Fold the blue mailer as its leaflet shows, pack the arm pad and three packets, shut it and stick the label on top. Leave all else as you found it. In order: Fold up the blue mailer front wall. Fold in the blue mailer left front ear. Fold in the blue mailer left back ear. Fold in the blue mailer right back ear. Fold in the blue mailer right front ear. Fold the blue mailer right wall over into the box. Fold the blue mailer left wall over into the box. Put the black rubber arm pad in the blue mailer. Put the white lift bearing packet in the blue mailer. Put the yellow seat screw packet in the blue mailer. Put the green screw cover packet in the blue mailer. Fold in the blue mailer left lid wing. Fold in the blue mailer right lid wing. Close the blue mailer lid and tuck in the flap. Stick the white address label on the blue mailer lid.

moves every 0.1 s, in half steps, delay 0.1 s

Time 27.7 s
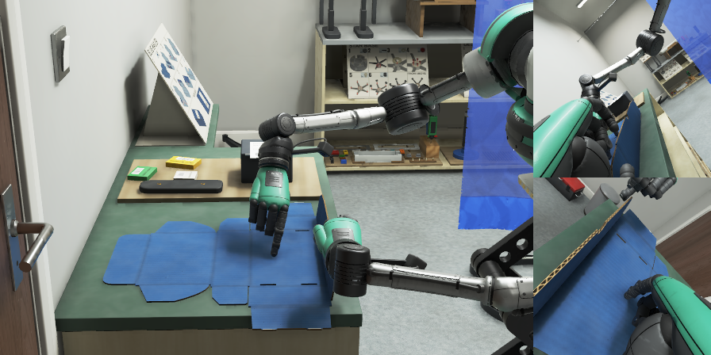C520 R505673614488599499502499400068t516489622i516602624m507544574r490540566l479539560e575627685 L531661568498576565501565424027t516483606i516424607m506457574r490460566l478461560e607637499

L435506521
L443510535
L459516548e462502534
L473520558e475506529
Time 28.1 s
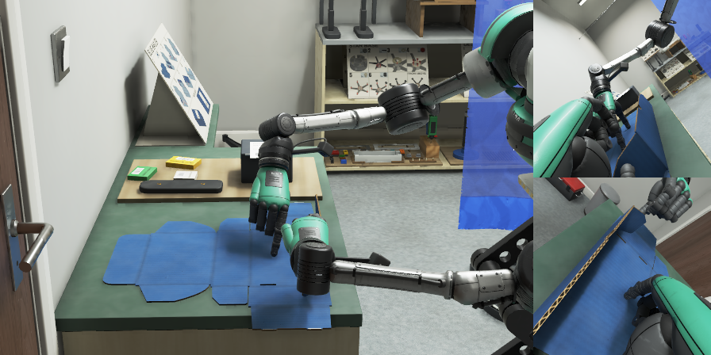C520 R505673614488599499502499400068t516490622i516602625m507544574r490540566l479539560e575627685 L519662574499576565501565424028t517483606i516424607m506457574r490460566l478461560e596637507

L492518561t499500500e488512524
L506516558e502514516
Ri501489502 L516512547e513514506
L525508535e518512497
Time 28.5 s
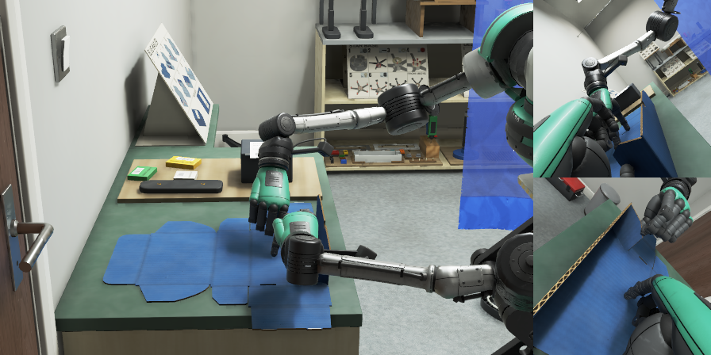C520 R505673614488599499502499400068t516490622i516602625m507544574r490540566l479539560e575627685 L519665586498577564500564423028t516483606i516424607m506457574r490460566l478461560e595640511

L526506522
L521504511
Ri502489503 L489500498498500501500t501500500
L448496488494500507500
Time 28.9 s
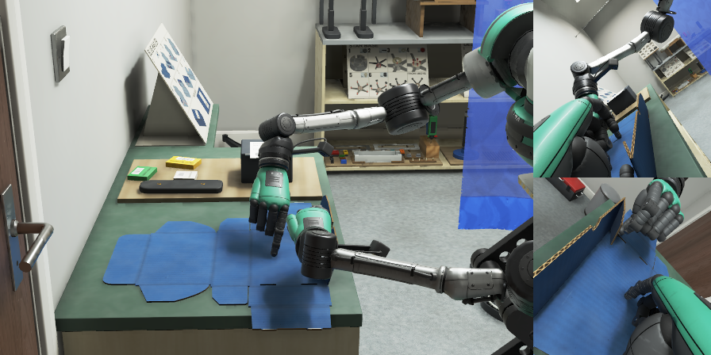C520 R505673614488599499502499400068t516490622i515602624m507544574r490540566l479539560e575627685 L525665591498577564500564423028t515483606i516424607m506457574r490460566l478461560e598641510

L413496474487500511500
L391498459480498514500
L392504437469496514500
L408514418458494514500
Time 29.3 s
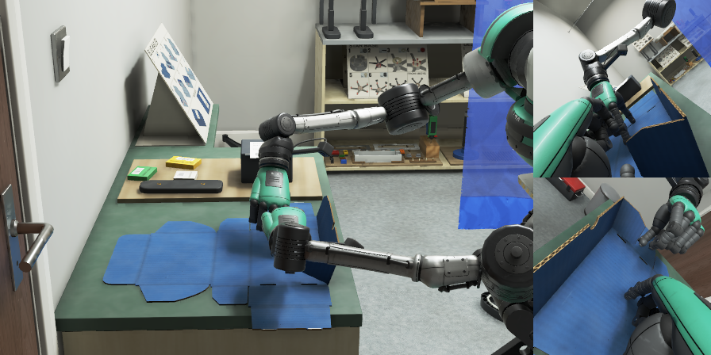C520 R505673614488599499502499400068t516490622i515602625m507544574r490540566l479539560e575627685 L509664585492582557496557418028t516483606i516424607m506457574r490460566l478461560e587636515

L422522410453492512500
L432530413455492511500
L448538439466494507500
L469548471480496504500
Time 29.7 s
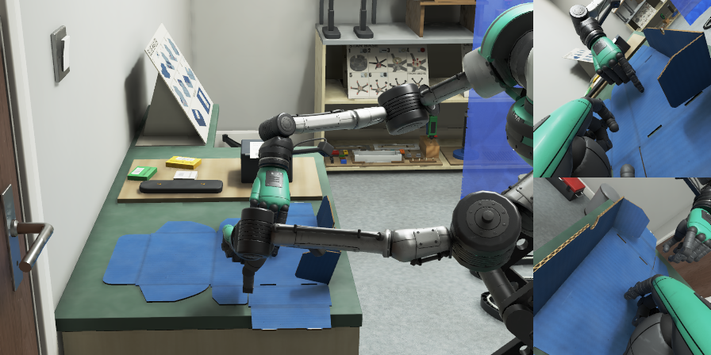C520 R505673614488599499502499400068t516490622i515602625m507544574r490540566l479539560e575627685 L492668565481594528496528404028t516483606i516424607m506457574r490460566l478461560e577624517

L484544493
L492530501496498501500
L495514509e501500497
L497508514e499500496
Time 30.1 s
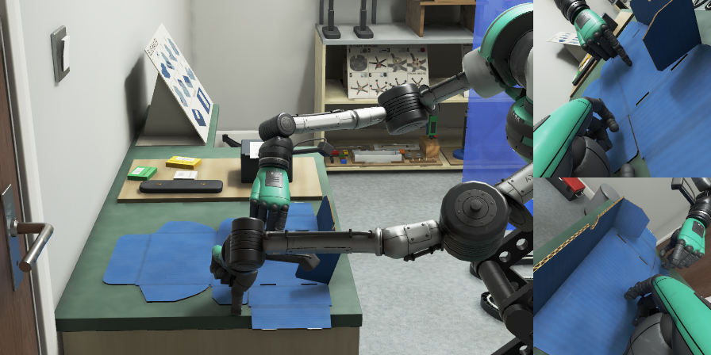C520 R505673614488599499502499400068t516490622i515602625m507544574r490540566l479539560e575627685 L488676561479596519497519402028t516483606i516424607m506457574r490460566l478461560e575623520

L495506515
L495506515
L494506513
hold
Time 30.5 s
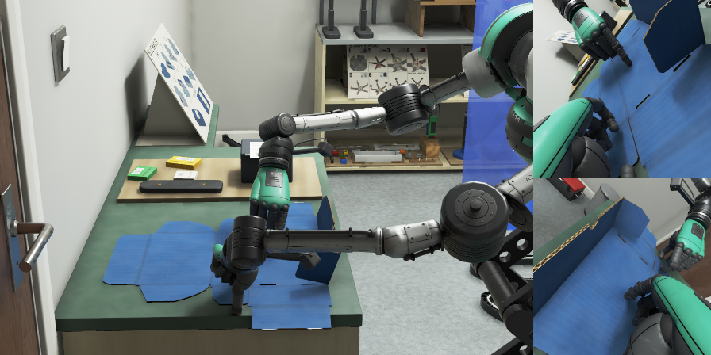C520 R505673614488599499502499400068t516490622i515602625m507544574r490540566l479539560e575627685 L488676563478596518498518402029t516484607i516424607m506457574r490460566l478461560e575623520

hold
Lt499498499
Lt499497499
hold
hold
Lt499496499
Ri503490502
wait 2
Lt499496498
hold
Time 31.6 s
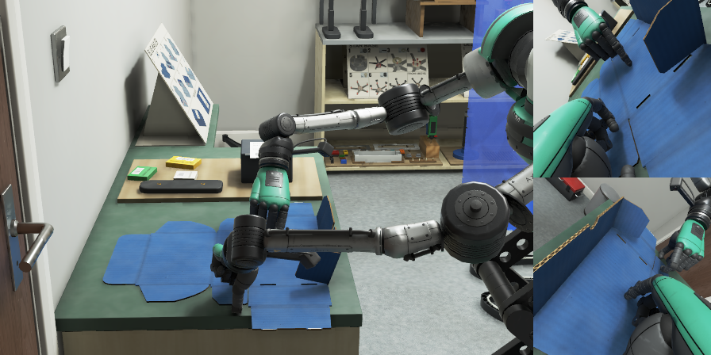C520 R505673614488599499502499400069t516489622i515602625m507544574r490540566l479539560e575627685 L488676563478596518498518402028t517483607i516424607m506457574r490460566l478461560e575623520

Lt498495498
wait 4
L495494515
L494484517
L495476519
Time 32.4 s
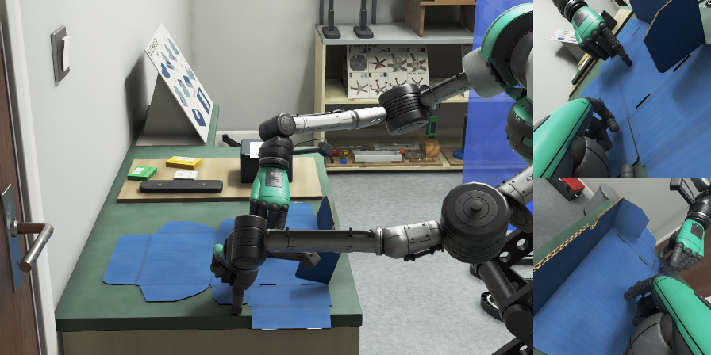C520 R505673614488599499502499400069t516489622i515602625m507544574r490540566l479539560e575627685 L488675563478596518498518402028t516483607i516424607m506457574r490460566l478461560e575623519

L495474521
L494472524
L494470528
L494470534
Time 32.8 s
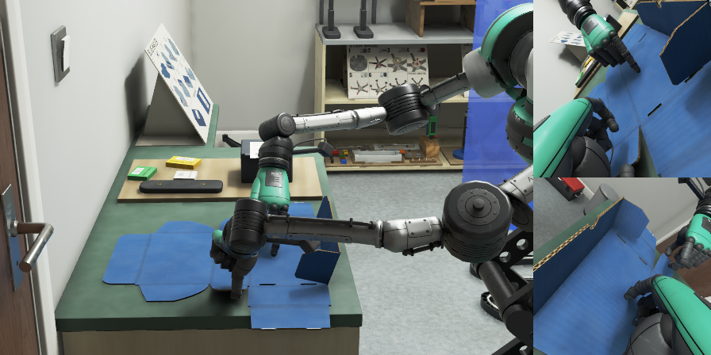C520 R505673614488599499502499400069t516489622i515601625m507544574r490540566l479539560e575627685 L488668565478596518498518402026t516482606i516424607m506457574r490460566l478461560e575622518

L494474539t499498499
Ri502490503 L494482545
L493488548t499501500
L494502552
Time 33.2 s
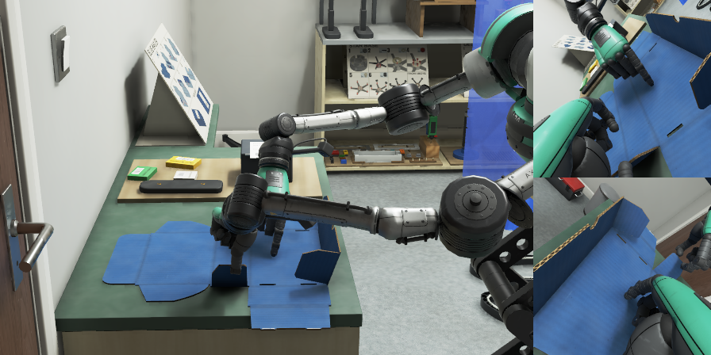C520 R505673614488599499502499400068t516490622i515602625m507544574r490540566l479539560e575627685 L488661573478596518498518402024t515479605i516424607m506457574r490460566l478461560e573621520

L494514556t500502501
L493530554t501503501
Ri503490502 L494542550t501504501
L494550539501500497500t501506501
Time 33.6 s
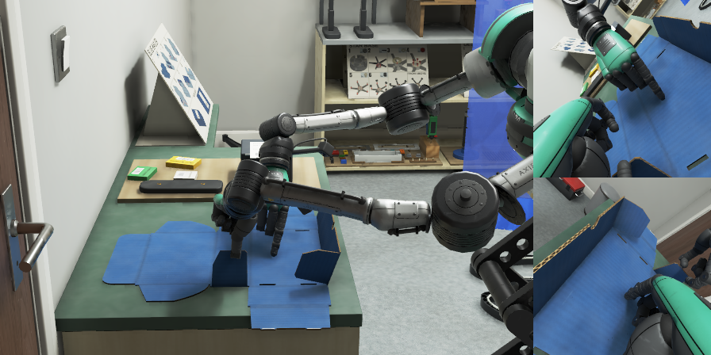C520 R505673615487599499502500400068t516490622i515602625m507544574r490540566l479539560e575627685 L488663585478596518498518402025t515480606i516424607m506457574r490460566l478461560e572622526

R500542506 L493542531t501503501
R503526507 L495538521
R502508506i502489503 L496532517t501502500e498502511
R501492504 L497520508
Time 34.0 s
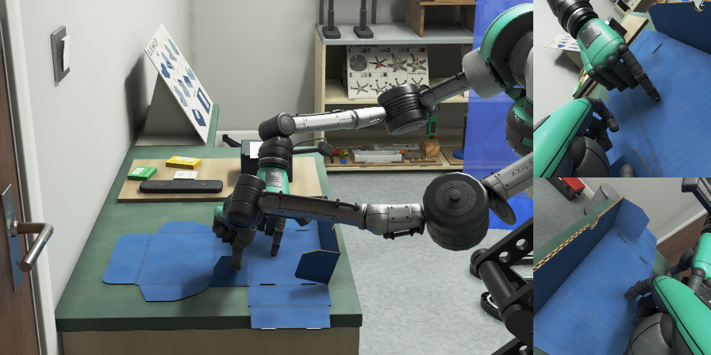C520 R505673615488599500502500400068t516490622i515603624m507544574r490540566l479539560e575627685 L487670590479596519498519402028t516484607i516424607m506457574r490460566l478461560e571624530

R502478506t500500501i503489503
R501480504t497497501
Ri499508498 Lt500500499
Rt498498500i498513497
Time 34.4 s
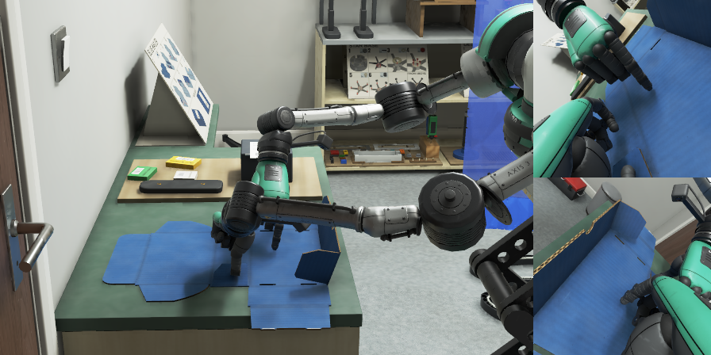C520 R505669615489599502502502400063t517490623i518592627m507544574r490540566l479539560e575626686 L487672591479596519498519402029t517484607i516424607m506457574r490460566l478461560e571624531

Rt499499500i497512497 Lt500499499
Ri498507498
hold
R500494504t500505501i500491501 L503490501t498507506i499494506
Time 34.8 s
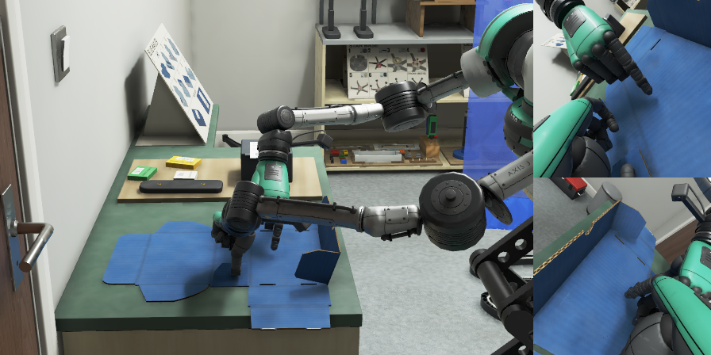C520 R505669615489599502502503400072t515488623i515605624m507544574r490540566l479539560e575625686 L487673591479596519498519402028t517483606i516424607m506457574r490460566l478461560e571623531

R496482512498500501500t500511501i500489501 L503468501t498514513i499489514
R492472523496500501500t500515501i500488501 L504452499t497518517i499485517
R485470532494500502500t500513497i500489494 L510450498497500499500
R477476541491500506500t500511492i500486486 L516462498496500500500t499504506
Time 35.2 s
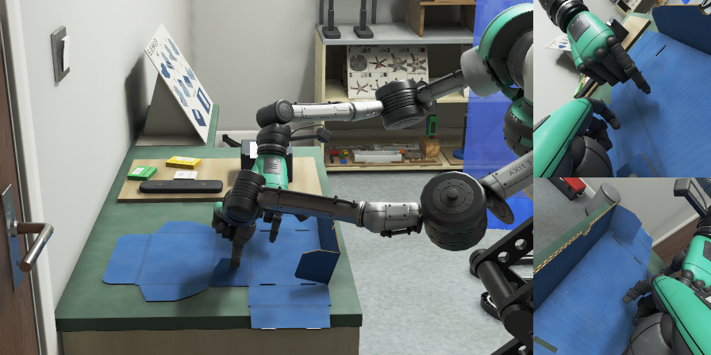C520 R503665619488599501502501400053t515501624i515593625m507544574r490540566l479539560e575624688 L488665591479596519498518402051t514498622i515409624m506457574r490460566l478461560e571622527

R474490549490500506500t500513483i501487483 L523480498493500498500t501498501
R472502550489498504500i501494490 L525494499493500498500
R470510550491498504500t500504491i501497495 L525498499495498498500
R472512550491498504500t499499500i500501500 L526498496495498498500t501500500
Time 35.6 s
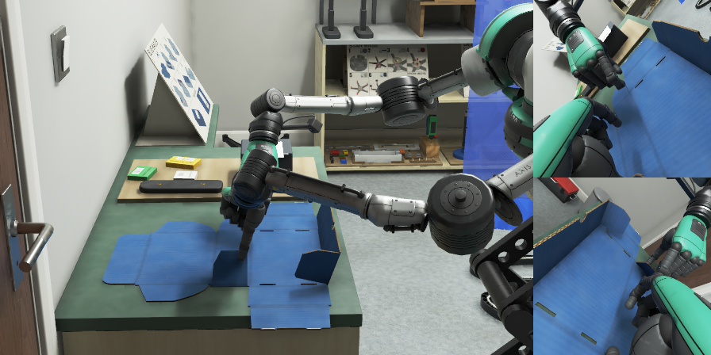C520 R498663627485599494502494400031t516514610i516578609m507544574r490540566l479539560e576623690 L492661591479597514498514401052t514499625i515407626m506457574r490460566l478461560e573622523

R472512550490498506500t500505500i501494497m500499499r500500498l500500499 L528496495493500498500
R472514550490498506500t500502498i500499499m500499500r500500499l501500500 L528498495493500498500
R473518547489498504500t501507497i501495498l500500499 L527498498495500498500
R476526537491500504500t500500499i499502501r500500501l500500501 L527498498495498498500
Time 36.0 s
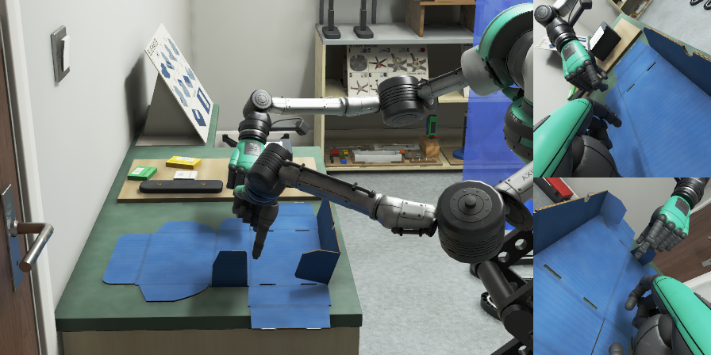C520 R490666639481597484505485401026t516518607i517575607m507543574r490540565l479539559e575623689 L499661590480598509499509400052t515499625i515407626m506457574r490460566l478461560e576623517

R483536524495500504500t500499500 L527498498493498498500
R492536512 L526502496493500498500e505494481
R499530503i500501500 L526504496495500498500
R499524498 L520508496495498498500
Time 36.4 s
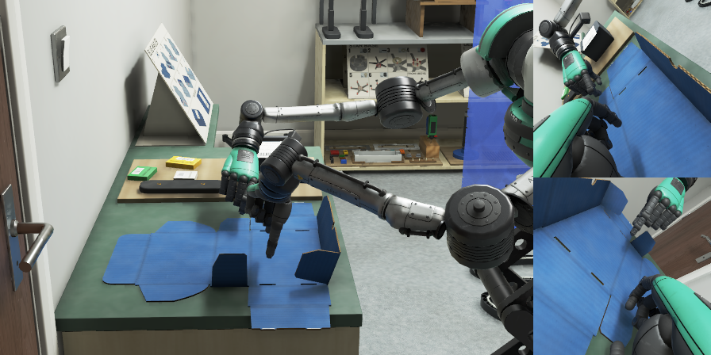C520 R487672643480596480505481402027t516518607i516576608m507543574r490540566l478539560e574624686 L504661589481598504500504400052t515499625i515407626m506457574r490460566l478461560e577622514

R500518496 L514516499
R500512489 L508518499
R500508485 L502518499
R501508480 L499518496
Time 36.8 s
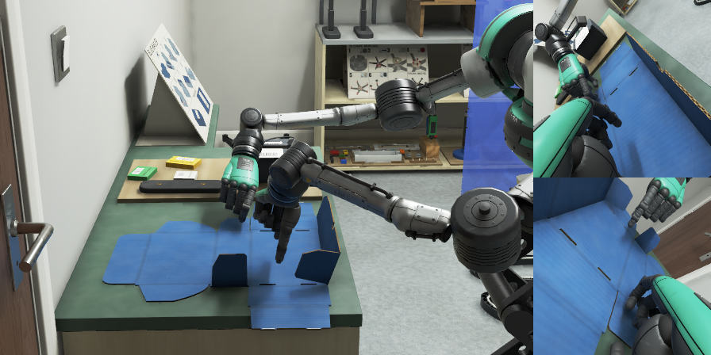C520 R487676643479596481505481402027t516517607i516576608m507543574r490540566l478539560e573624685 L507663589482598502501502400052t515499625i515407626m506457574r490460566l478461560e579623512

R501508480 L499518487
R500508478 L498518479
R502508471e497500493 L499518475
R502508467 L500518472
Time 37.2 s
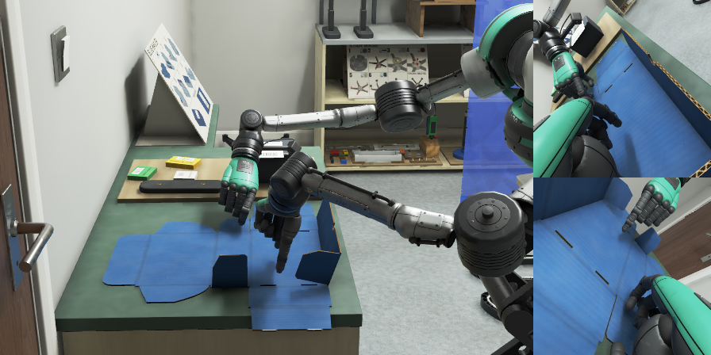C520 R487676639479596481505482402027t515517607i516576608m507543574r490540566l478539560e573625684 L507667586482598502501502400052t515499625i515407626m506457574r490460566l478461560e580624511

R500508468 L499516470
R501508470 L498516473
R501508474 L499516477
R502508482t501500499 L500520485497500499500
